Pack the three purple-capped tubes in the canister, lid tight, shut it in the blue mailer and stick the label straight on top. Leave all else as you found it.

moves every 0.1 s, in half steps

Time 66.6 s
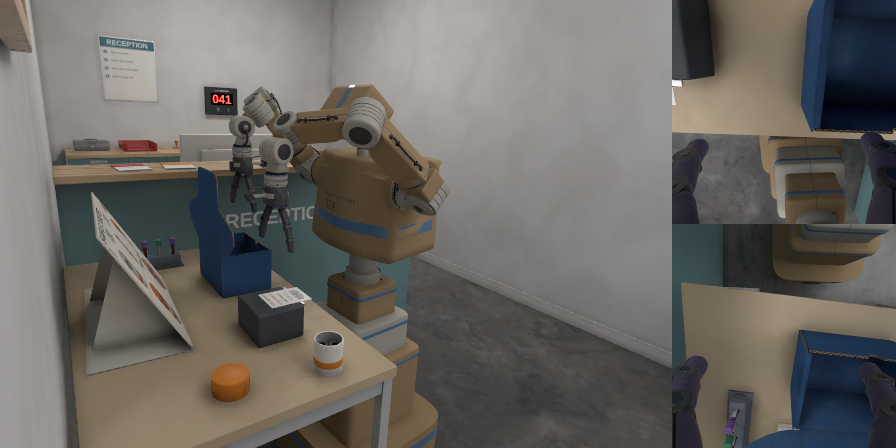C516 R428575570500600500561500421126t500426646i500574647e435498626 L462586514500600500439500579126t500575646i500426647e517507502

R502498502 L502498502
R502494502 L502494502
R504484501e490500492 L504484501e498492500
R504472499e484492491 L504472499e498478500
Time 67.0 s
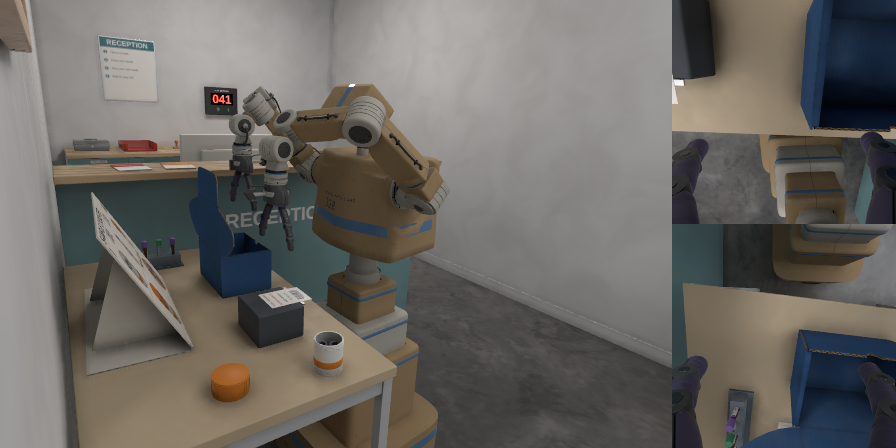C516 R429574570500600500561500421126t500426646i500574647e434498626 L462585514500600500439500579126t500575646i500426647e517507502

R502462502e481482490 L504462499e498466502
R502452502e488474490 L502454502e497460507
R502442502e494468489 L502442502e500454508
R502442500e498464488 L502440502e500454510
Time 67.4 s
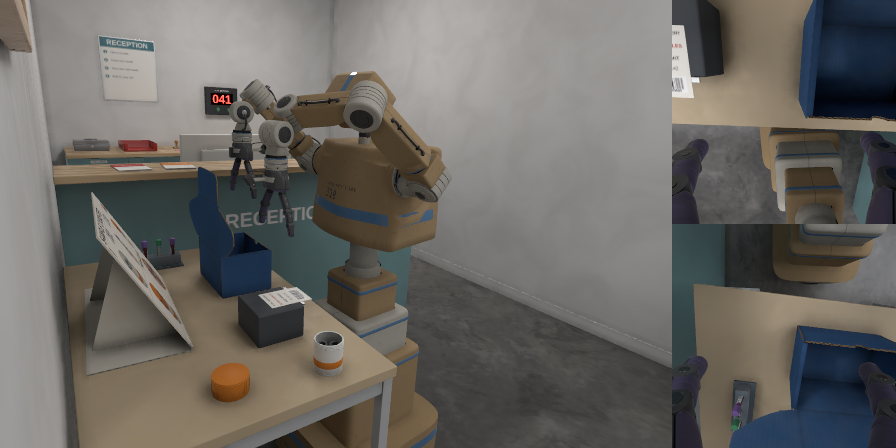C516 R428563570500600500561500421126t500426646i500574647e432493625 L462574514500600500439500579126t500575646i500426647e517498503

R504448499e498464490 L504446499e499456506
R504452499e500462492 L504454499e497458505
R502454502e501458496 L502454502e497460505
R502454502e503456495 L502454502e497458505
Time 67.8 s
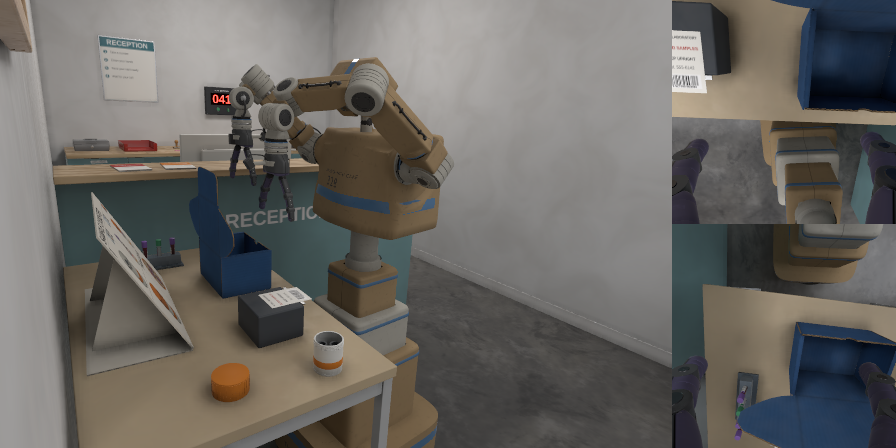C516 R428553570500600500561500421126t500426646i500574647e432484624 L462564514500600500439500579126t500575646i500426647e517489504

R504452501e503456495 L502452502e497458505
R504452501e503456495 L504452499e499458504
R502456502e501460496 L504456501e496460503
R502454500e501458496 L502456502e496460503
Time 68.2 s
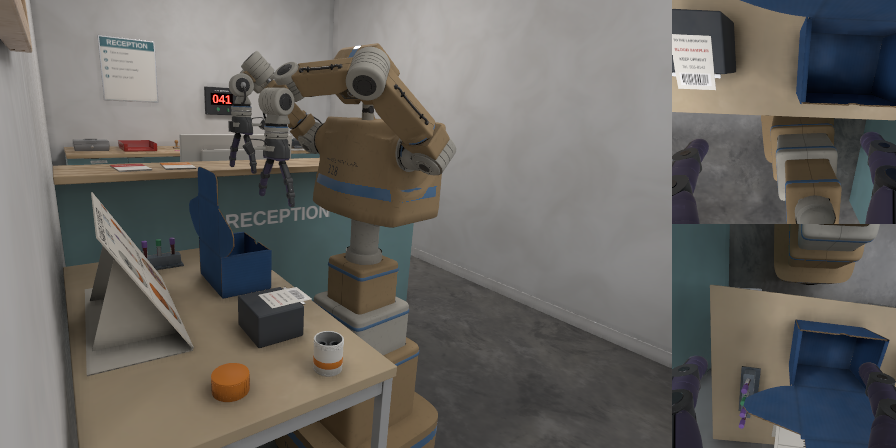C516 R429544570500600500561500421126t500426646i500574647e432475624 L462555514500600500439500579126t500575646i500426647e517480505

R502452500e503456495 L502452502e497458505
R504454501e501458496 L502454500e496458503
R504454501e501456496 L504454499e498458502
R502454502e501458496 L504454501e496460503
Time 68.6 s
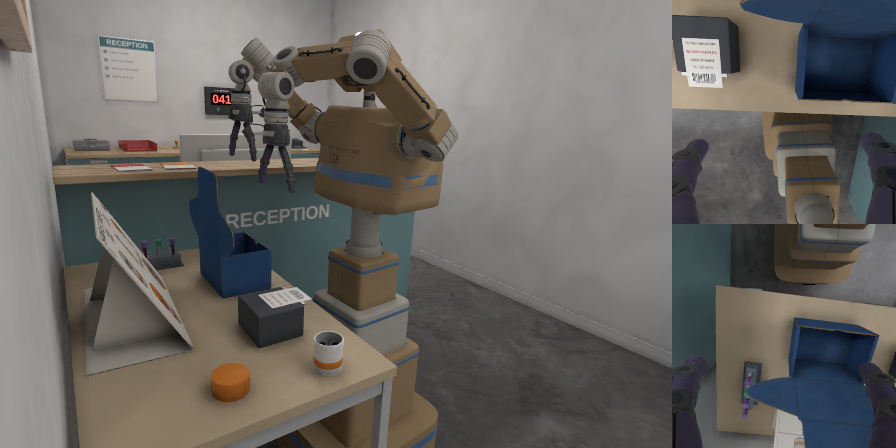C516 R429535570500600500561500421126t500426646i500574647e432466624 L462546513500600500439500579126t500575646i500426647e517471505

R502454500e501458496 L504454501e496460503
R504462501e497462496 L502462502e496464499
R504472501e495468497 L502472502e495470497
R502484502e495482497
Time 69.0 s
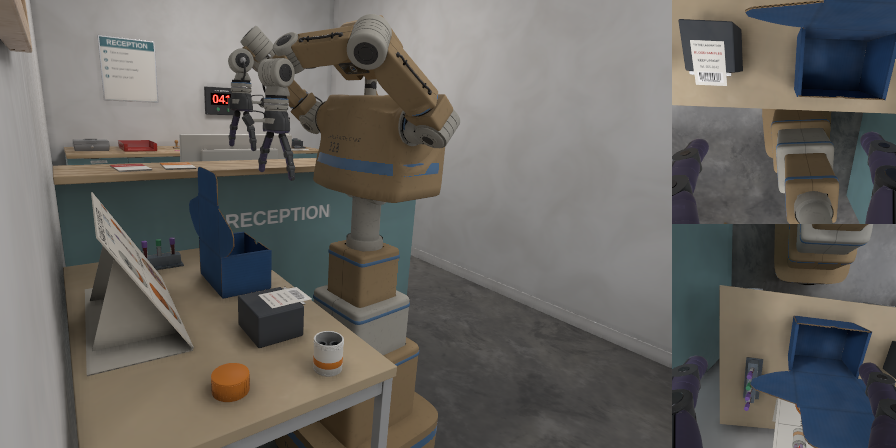C516 R429529570500600500561500421126t500426646i500574647e432458624 L462540514500600500439500579126t500575646i500426647e517463505

hold
L504498499
hold
hold
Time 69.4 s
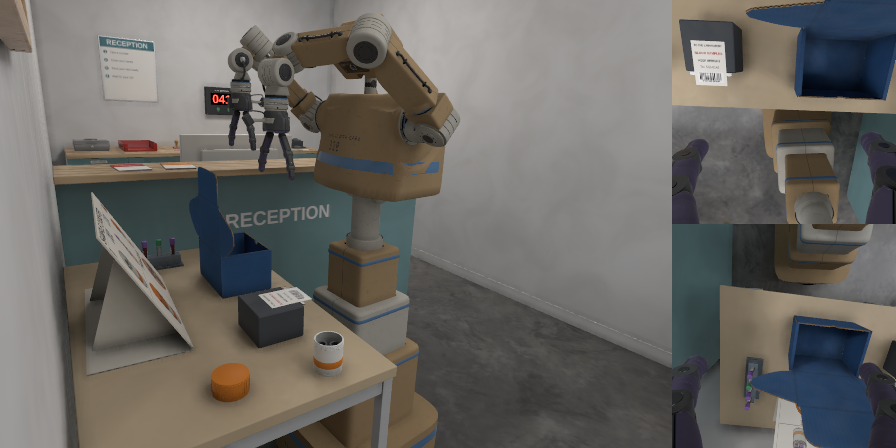C516 R428529570500600500561500421126t500426646i500574647e432457624 L462540513500600500439500579126t500575646i500426647e517462505

R481512498495498505500t500502500i500498500e497502505 L512506499506486507500t500498500i500502500
R456530493492498510500t500512500i500488500e494502511 L522518495513470514500t500488500i500512500e536514429
R432546488488498513500e486510513 L531530491522454518500t500488500i500512500
R419554484487496515500t500510499i500489499 L539536490529446520500t500490500i500511500
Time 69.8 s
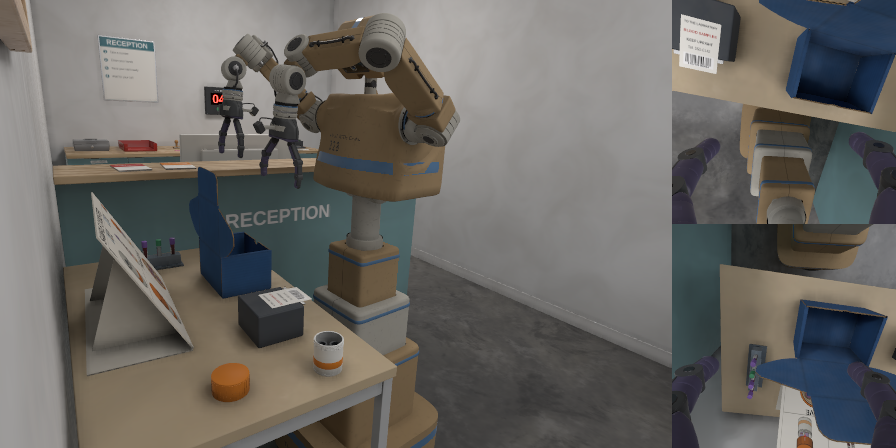C516 R418536568494600495563500422109t500437646i500562647e430458626 L466544513490599510423486562109t500563646i500438647e523465493

R408560483485496515500t500507499i500490499 L541540489533440520500t500493500i500511500
R408558481487496515500t500506500i500489500 L541540489536440517500t500494500i500511500
R406558479487496515500t500506500i500488500 L539540492540442514500t500495500i500504500
R409560476489498515500t500506500i500487500 L539540492542444514500t500494500i500504500
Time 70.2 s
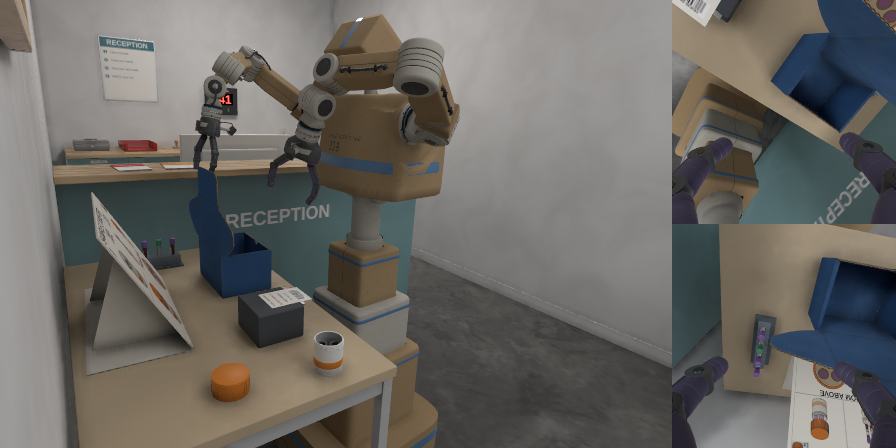C516 R398548564485598486565499424088t500445646i500549647e423466626 L473553511471592526408466519092t500556646i500447647e540479471

R409562474488498513500t500507500i500488500 L541542489545444511500t500499500i500503500
R408564472488498513500t500508500i500488500e468570476 L541544489549446508500t500495501i500516500
R412566472488498513500t500508500i500488500 L539544492552450505500t500498500i500502500
R417570473490498512500t500508500i500488500 L539542492554452503500i500500499
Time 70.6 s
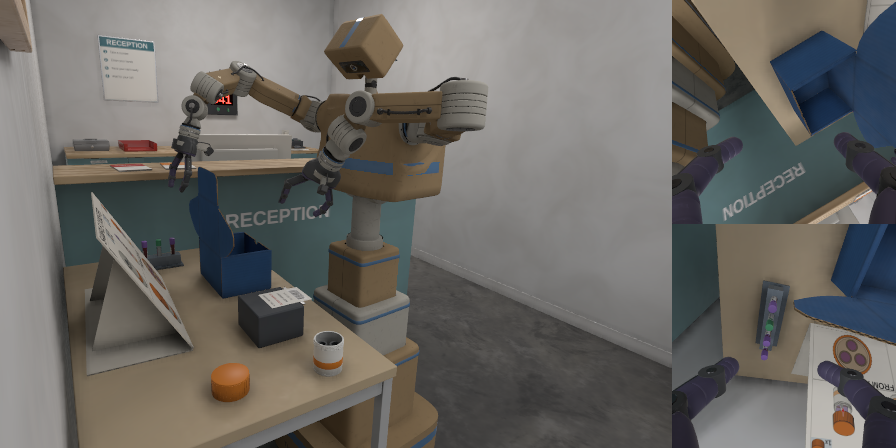C516 R380562558479596480566499425064t500454646i500535647e418479622 L480562509454578542411463472080t500551647i500455647e561496460

R422574469490498512500t500508500i500488500 L539542492555454501500t500499499i500494499
R424582467490498512500t500509500i500488500e489592459 L539544492557456498500
R436586467490498512500t500512500i500495500e496600454 L537542492557462498500i500498500
R446590468492498512500t500512500i500495500 L533540493556466496500
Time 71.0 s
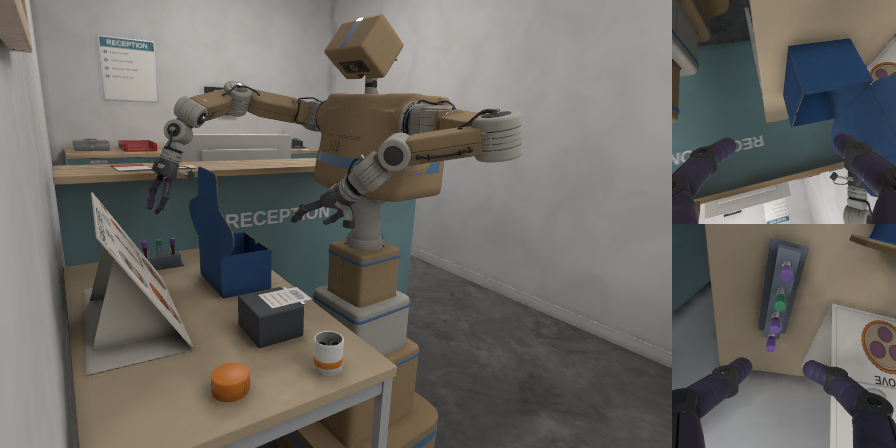C516 R365579551472593475567500426041t500467646i500524647e416495614 L487571507441560554425484436084t500551646i500450646e580510460

R464576473492498510500t500512500i500496500 L527532494546472496500
R478554482493498508500t500502500i500498500 L520522496532482497500
R490530492t500505499i500488497 L512510499518490500500
R498510498t500505500i500499500 L505502503
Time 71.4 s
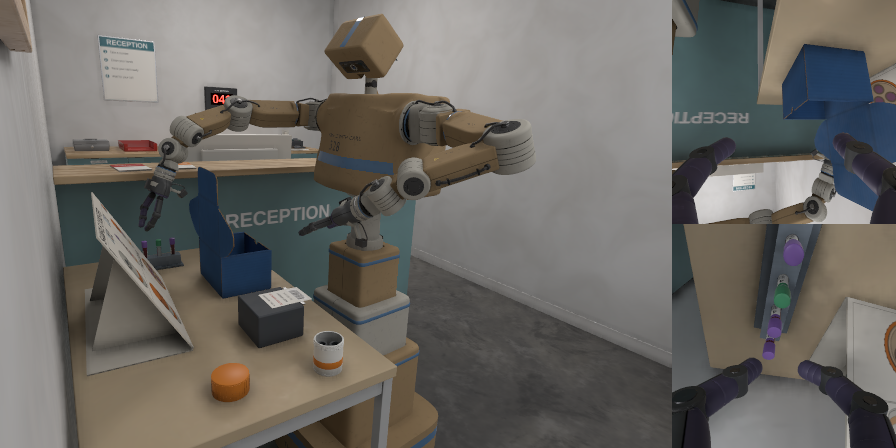C516 R360589547469591472568500427026t500474646i500517646e418507607 L490575506436550558433500426084t500551646i500450646e587515463

Rt500505500
Rt500501500i500502501
R503498505t500501500i500502500
hold
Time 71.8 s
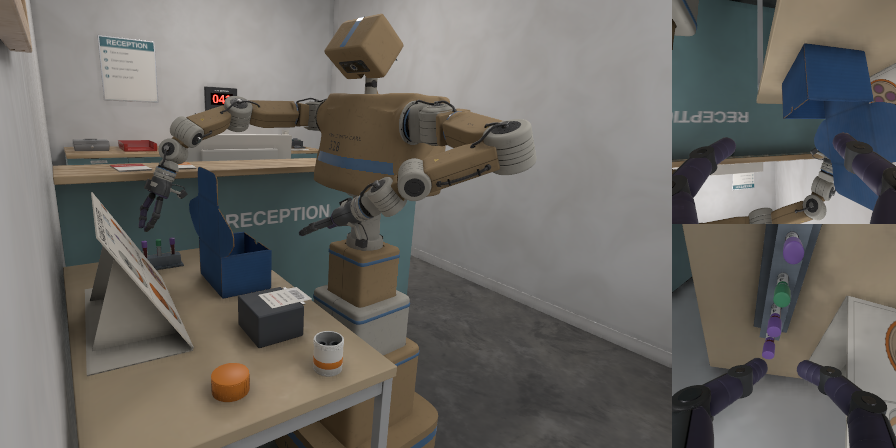C516 R360590547469591471568500427024t500478646i500519646e418507607 L490575506435550558433499426084t500551646i500450646e588515463

Ri500502500 L501496504
L499494506
hold
hold
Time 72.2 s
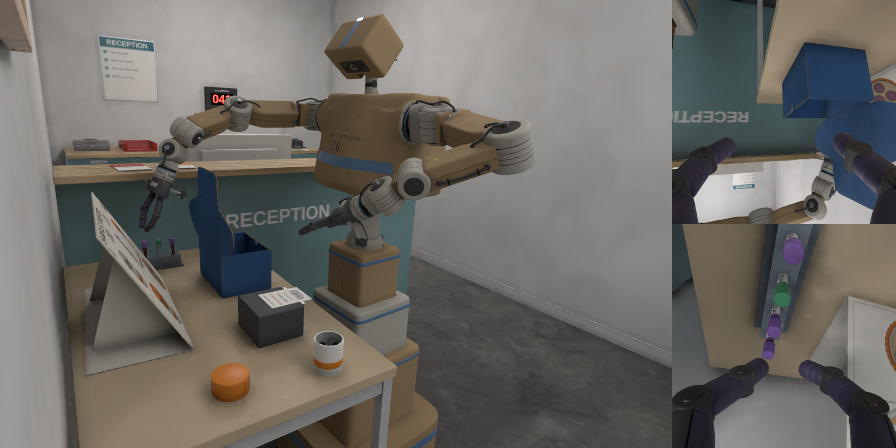C516 R360589547469591471568500427025t500479646i500520646e418507607 L490575506435550558433499426084t500551646i500450646e588515463

hold
R497518505496500503500
R491538504495500505500
R489550504495500505500
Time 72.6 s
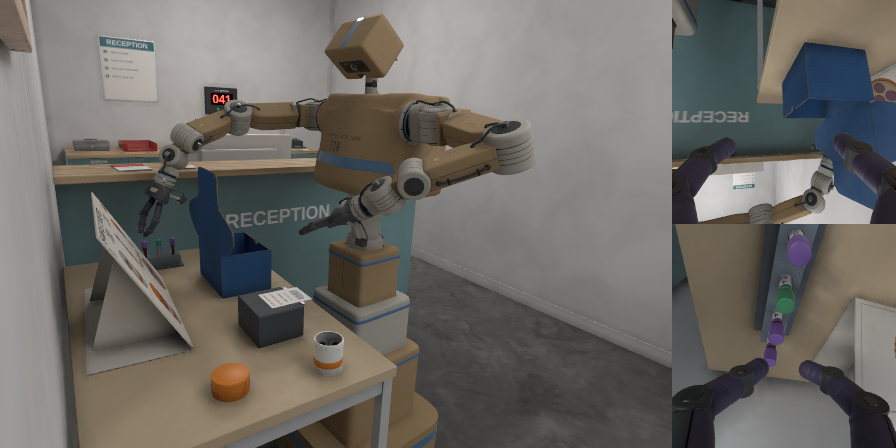C516 R359595547467590470568500427025t500479646i500521646e418510607 L490575506435550558433499426084t500551646i500450646e588515463

R493550504495500505500
R497544505
R501536504
R503518504498500502500
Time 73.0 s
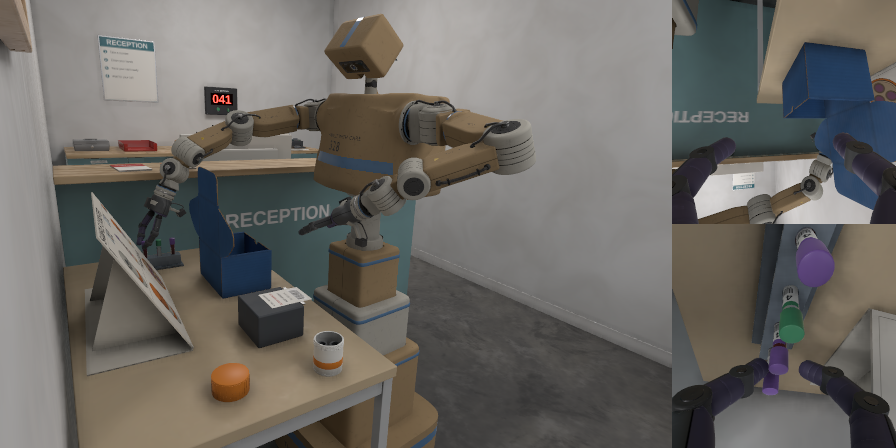C516 R358604547466589468568500427025t500479646i500521646e420519606 L490575506435550558433499426084t500551646i500450646e588515463

R503504504
hold
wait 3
Rt500504500i500496500
hold
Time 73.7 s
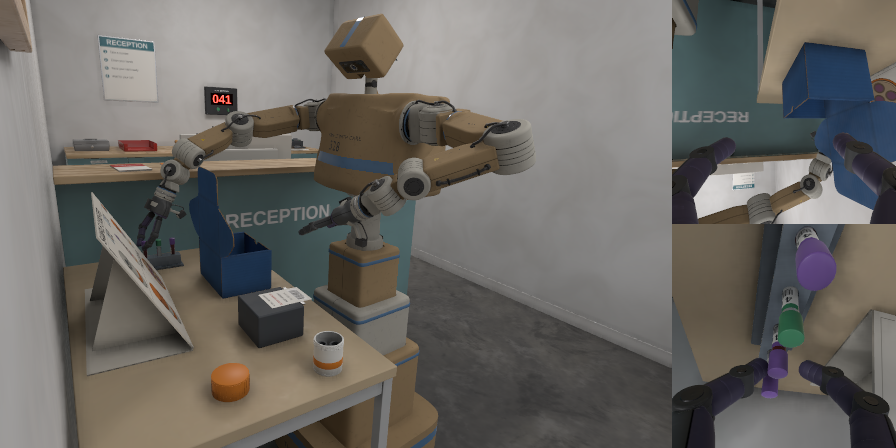C516 R358604547465588468568500427025t500479646i500521646e420519606 L490575506435550558433499426084t500551646i500450646e588515463

Rt500504500i500496500
Rt500504500i500496500
Rt500504500i500496500
Rt500504500i500496500
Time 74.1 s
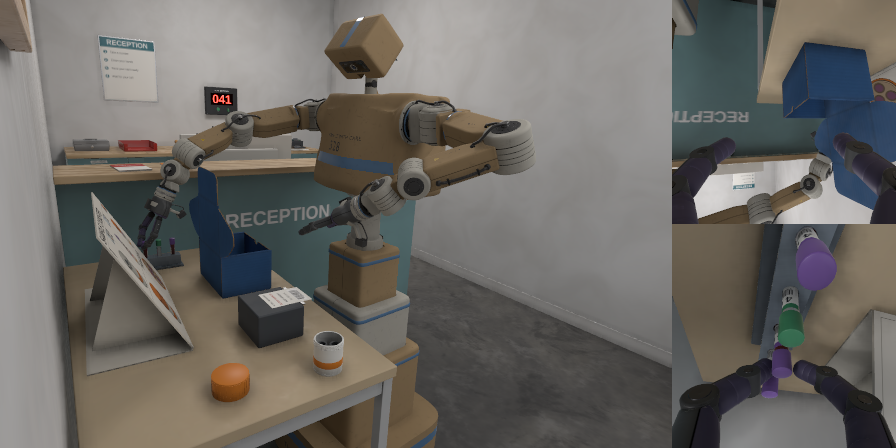C516 R358604547465588468568500427015t500484646i500516646e420519606 L490575506435550558433499426084t500551646i500450646e588515463

Rt500504500i500496500
Rt500504500i500496500
Rt500504500i500496500
Rt500499500i500496500
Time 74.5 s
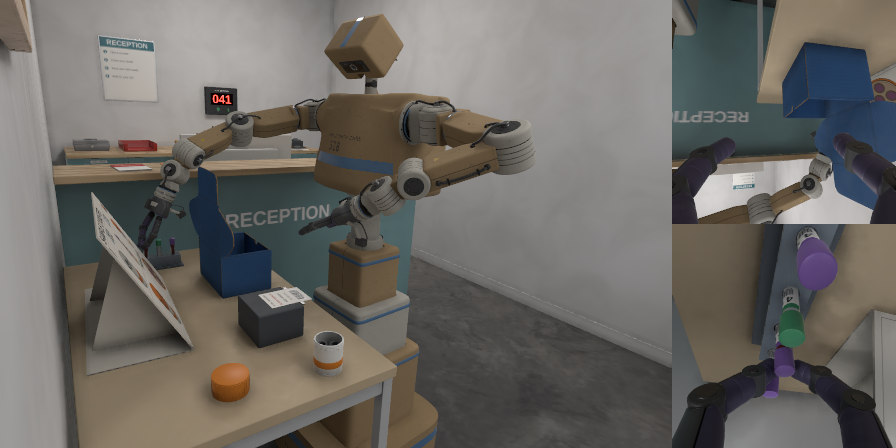C516 R358604547465588468568500427005t500489646i500511646e420519606 L490575506435550558433499426084t500551646i500450646e588515463

Ri500496500
Ri500495500
Rt500501500i500498500
Rt500505499i500496498
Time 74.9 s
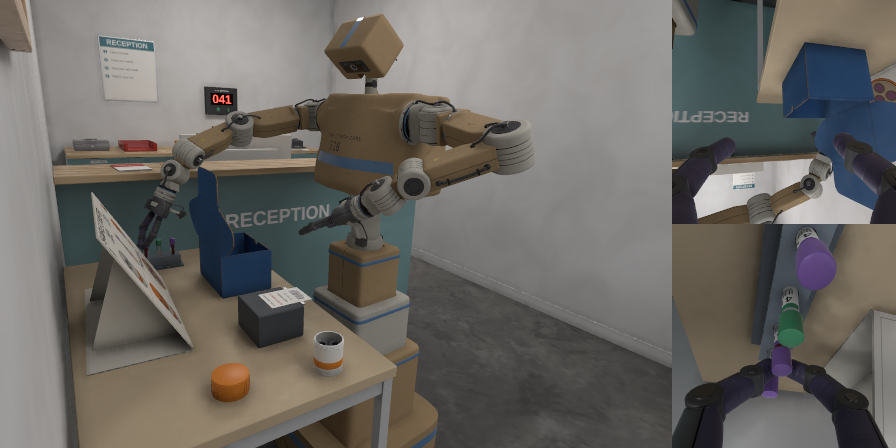C516 R358604547465588468568500427003t500487646i500507647e420519606 L490575506435550558433499426084t500551646i500450646e588515463

Rt500506498i500496497
Ri500495497
R503482505t500503499i500496498
R503456505t500503499
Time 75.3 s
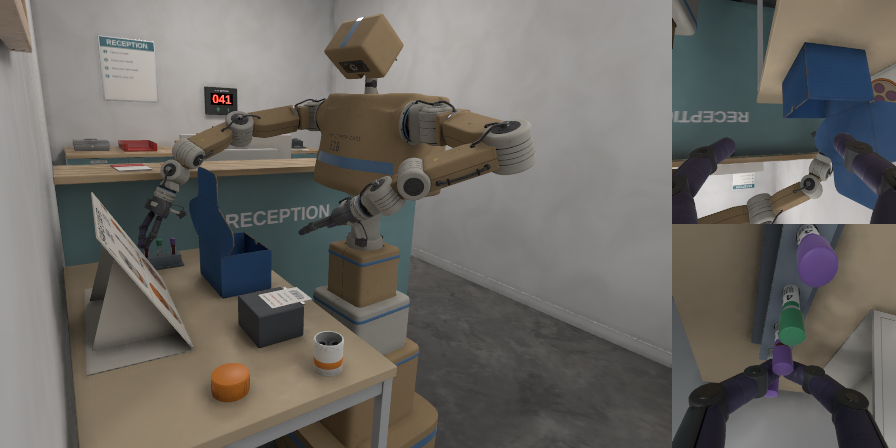C516 R358604547465588468568500427000t500491645i500505645e419519606 L490575506435550558433499426084t500551646i500450646e588515463

R503426505i500497499
R505404505t500503501i500499502
R510394510
R518390517500496498500t500504501
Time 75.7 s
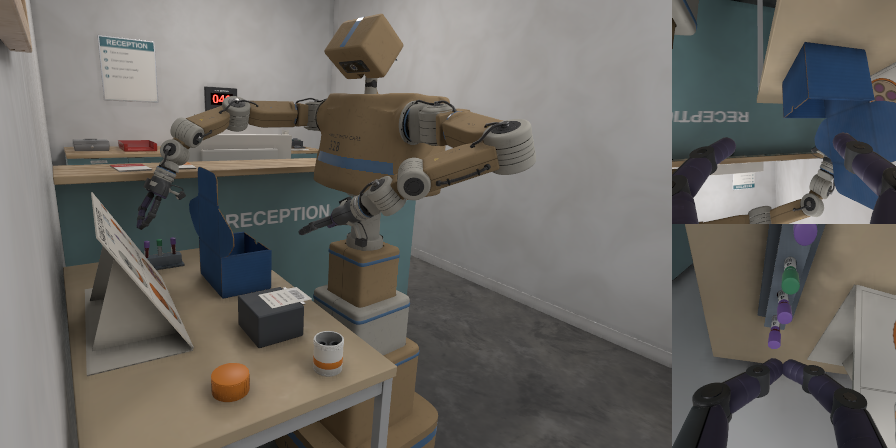C516 R358589547465588468568500427000t500492646i500506647e415505612 L490575506435550558433499426084t500551646i500450646e588515463

R532392526502492498500t500504498i500494497
R541402530502490498500t500506497i500491496
R531438522502492498500t500506497
Rt500505498i500494497
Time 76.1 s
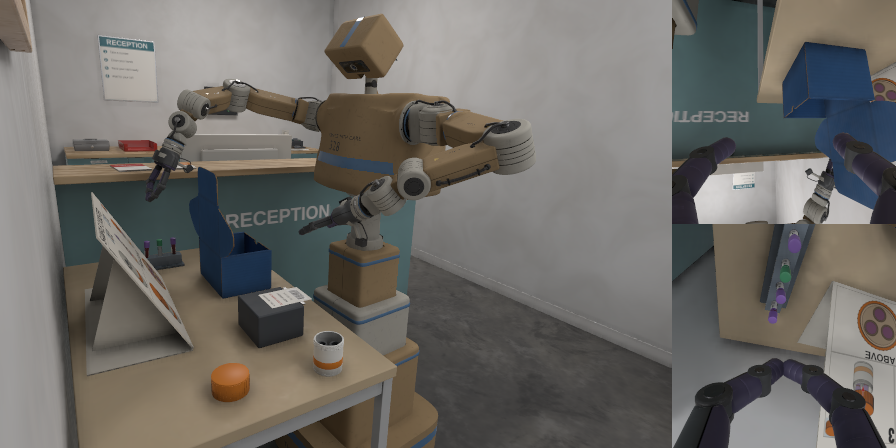C516 R365568551467588466572500430000t500493646i500505647e413492623 L490574507435550558433499426084t500551646i500450646e588515463

R503498504
hold
Rt500504498i500494498
R503498504i500495498
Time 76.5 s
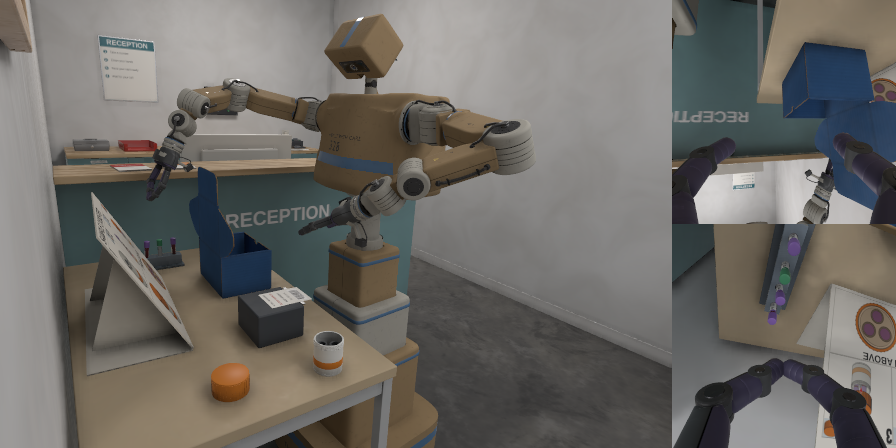C516 R365568551468588466572500431000t500493646i500505647e413492622 L490575506435550558433499426084t500551646i500450646e588515463

R500516500500502502500t500500499i500499499
R495542497501504504500t500492500i500508500
R492560493501504506500t500485500i500516500
R492566491501504506500t500486500i500516500
